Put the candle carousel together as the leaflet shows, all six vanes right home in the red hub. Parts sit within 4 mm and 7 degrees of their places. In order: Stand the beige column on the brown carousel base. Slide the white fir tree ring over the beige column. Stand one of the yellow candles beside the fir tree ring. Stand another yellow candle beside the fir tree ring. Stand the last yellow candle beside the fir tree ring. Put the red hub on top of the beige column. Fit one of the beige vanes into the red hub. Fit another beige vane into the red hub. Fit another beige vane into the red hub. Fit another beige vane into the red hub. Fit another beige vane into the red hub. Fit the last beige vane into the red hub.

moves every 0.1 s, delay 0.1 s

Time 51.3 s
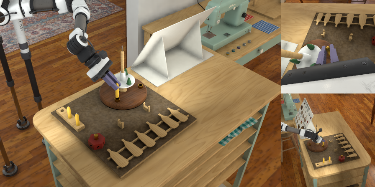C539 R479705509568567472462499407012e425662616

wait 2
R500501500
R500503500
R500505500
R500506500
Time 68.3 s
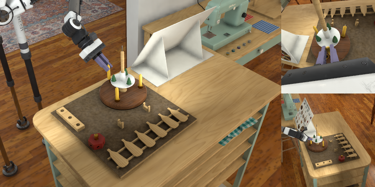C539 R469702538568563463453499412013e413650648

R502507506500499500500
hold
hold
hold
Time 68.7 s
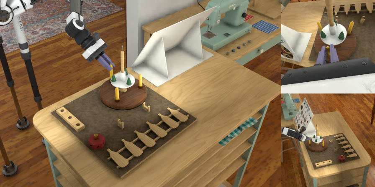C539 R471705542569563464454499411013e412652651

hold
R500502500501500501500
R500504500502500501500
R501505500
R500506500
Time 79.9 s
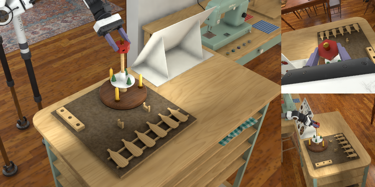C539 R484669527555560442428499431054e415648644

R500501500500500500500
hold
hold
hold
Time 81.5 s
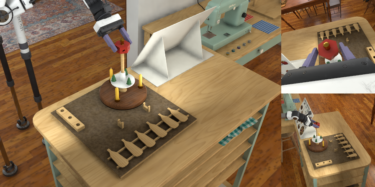C539 R484669527555560442428500431068e415648643

hold
hold
hold
hold
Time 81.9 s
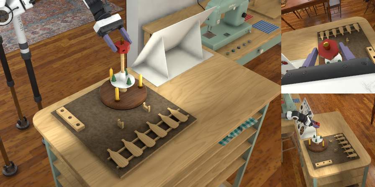C539 R484669527555560442428500431068e415648643

hold
hold
hold
hold
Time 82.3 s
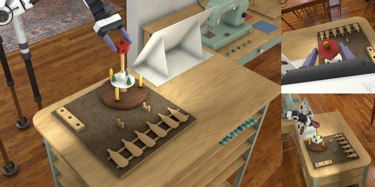C539 R484669527555560442428500431068e415648643

hold
hold
hold
hold
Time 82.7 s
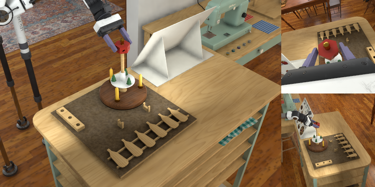C539 R484669527555560442428500431068e415648643

hold
R497496503
R492491507
R484486513503502501500
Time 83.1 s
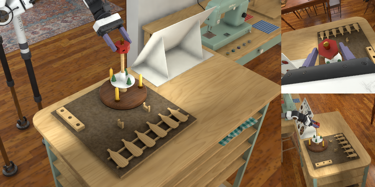C539 R483668528555560442428500431068e415648644

R477485517506506503481
R470493518512511506500
R465504517519516508500
R462514515525520510500
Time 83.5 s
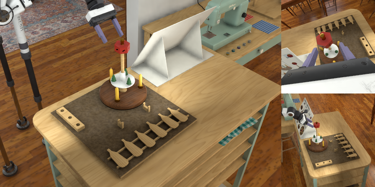C539 R472664535545570445420504440068e410644649

R461520514528523511500
R461521514529525512500
R461520515529525512500e513500474
R463518515528523512500e514504473
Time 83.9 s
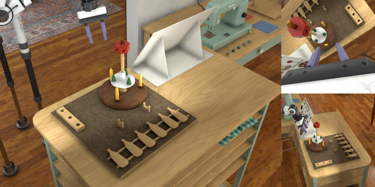C539 R456672542518593468404509473049e411639644

R467517514526520510500
R477512511519515507500
R485506507512510505500
R494503503506505503500
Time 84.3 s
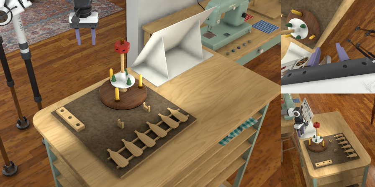C539 R444678547502600496400502500049e415638635

R498501500
hold
hold
hold
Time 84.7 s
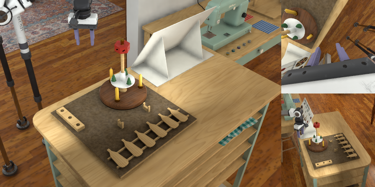C539 R443678548500600500400500503049e415638633

hold
B501499501
B501497502
B502494503
B504492504
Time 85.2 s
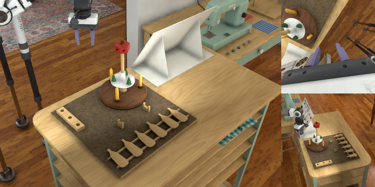C539 R443678548500600500400500503049e415638632

B505489505
B506487507
B506485508
B507484509
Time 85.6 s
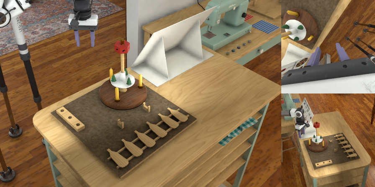C539 R444678545500600500400500501049e414638630

B508481510
B510479512
B511477513
B511475514
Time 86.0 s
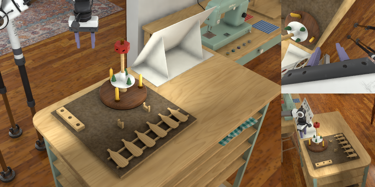C539 R445678541500600500400500498049e413638625

B512473514
B513471515
B514470517
B515468518
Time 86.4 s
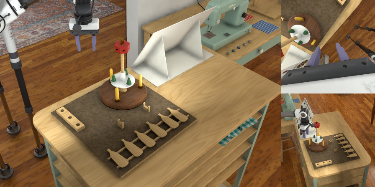C539 R446678535500600500400500493049e411638618

B516466518
B516465519
B516464520
B517462521
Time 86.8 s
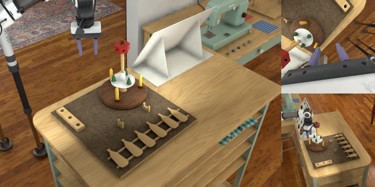C539 R449678529500600500401500488049e409638610

B518460522
B519459522
B520459523
B520458523
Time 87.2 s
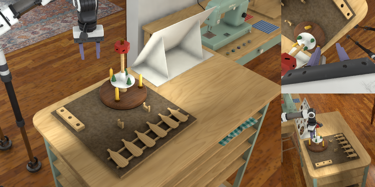C539 R452678521500600500402500481049e407638599

B520457524
B520455524
B521455525
B521455525
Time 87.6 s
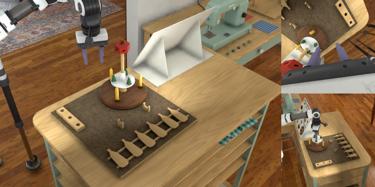C539 R456678513500600500403500474049e406638588

B521454525
B521453525
B522453525
B522454526
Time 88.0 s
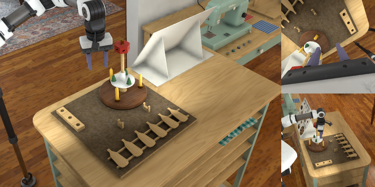C539 R461678505500600500406500467049e405638575

B522454526
B522454526
B521454525
B521454525
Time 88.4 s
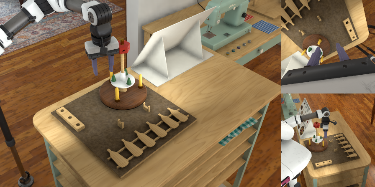C539 R467678497500600500408500460049e406638563

B521454525
B521455525
B521456524
B520456524
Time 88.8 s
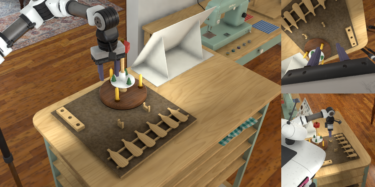C539 R474678489500600500412500453049e407638551

B520457523
B519458523
B519459522
B518460522
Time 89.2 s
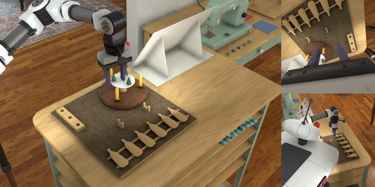C539 R480678483500600500415500447049e410638540

B518462521
B517463520
B516465519
B515466519
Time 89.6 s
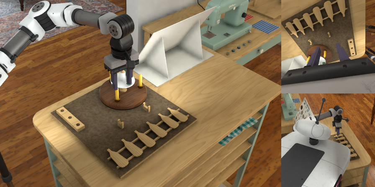C539 R486678478500600500419500442049e412638530

B515467518
B514469517
B514471516
B513473515
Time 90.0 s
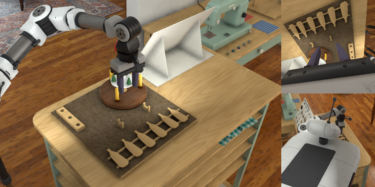C539 R491678473500600500422500438049e415638521

B511475514
B510477513
B510478512
B509480510
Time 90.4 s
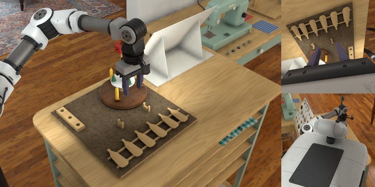C539 R495678471500600500424500435049e417638515

B508483509
B507485508
B505487507
B504489506
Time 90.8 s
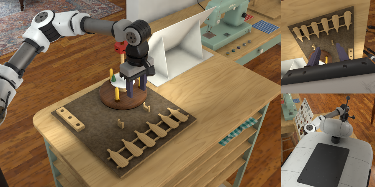C539 R499678468500600500426500433049e420638510

B504491505
B503494504
B502496502
hold
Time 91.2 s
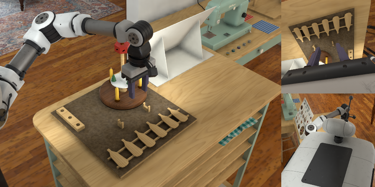C539 R500678468500600500427500432049e420638508

hold
hold
hold
R505504503
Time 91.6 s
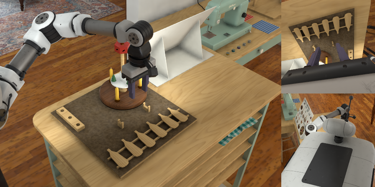C539 R500678467500600500427500432049e420638508

R511510507
R519518513
R527526519
R535533524
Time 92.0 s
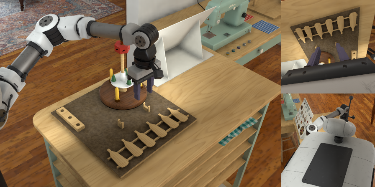C539 R506684471500600500427500432049e423640508

R541537527
R542538528
R542538528501499499500
R541539528
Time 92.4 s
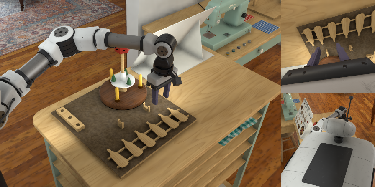C539 R523699483499600499427499431049e434649504

R539539526
R532536522
R524531516
R514522510
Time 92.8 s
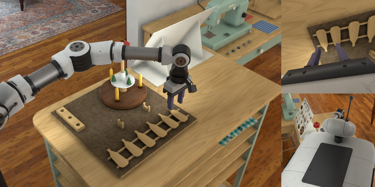C539 R538715493499600499428499431049e447659496

R507514504
R503506501
R501502500
hold
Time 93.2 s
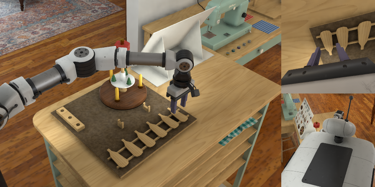C539 R541720494500600500428500431049e450663493

hold
R500504501
R500509501
R500515501
R500518500
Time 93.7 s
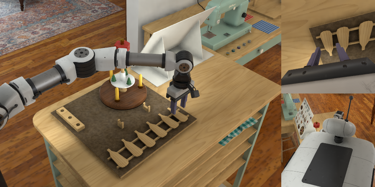C539 R541722494500600500428500431049e450664493

R500515500
R500509500
hold
hold
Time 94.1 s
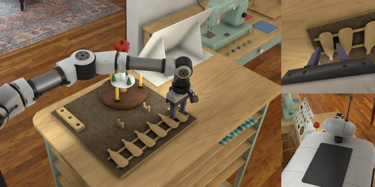C539 R541728495500600500428500431049e450667494

R500500500500499500460
R500500500500499500460
R500500500500500500460
hold
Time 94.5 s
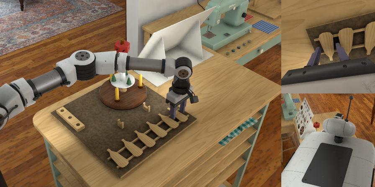C539 R541728495500600500428500430049e450667494

R500500500500500500464
hold
hold
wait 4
R499495500
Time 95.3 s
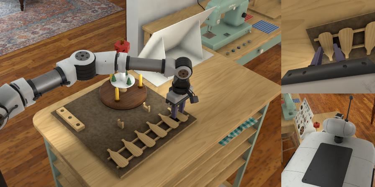C539 R541728495500600500428500430034e450667494

R498487500500501500500
R491475501501503498500
R483466502502505495500
R472457504502507491500
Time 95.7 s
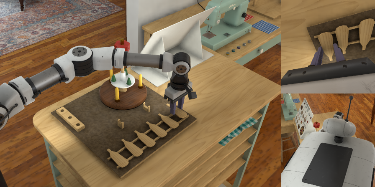C539 R538721495503600501426503432034e448664496

R463453504503510489500
R457452505504512488500
R455452505504513488500
R455452505504513488500
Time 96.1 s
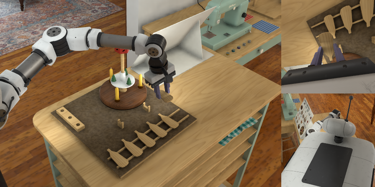C539 R522701497520598506419520445034e425653511

R456453504504512488500
R456452504504512488500
R456453505504513488500e439498509
R460458508504512489500e446504506
